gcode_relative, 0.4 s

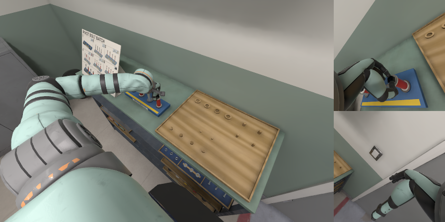R 405 -351 507, 0 0 -100, 100 0 0, 81, tips 13 -10 103, 18 89 104, 3 90 105. L 427 429 90, 0 0 -100, -89 -46 0, 6, tips 15 -25 90, 15 -51 91, 5 -37 59. Base. Head 40 47. Camera 98 52 582, 45 44 -77, 64 -76 -6

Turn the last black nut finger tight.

T2 G91 G1 X0.1 Y-1.5 Z-1.1 A-0.1 B0.4 C-39.2 S0.0
T2 M100 (thumb) 0.1 -2.0 0.5
T2 M100 (index) 0.2 2.0 0.5
T2 M100 (middle) 0.1 -0.1 -4.5
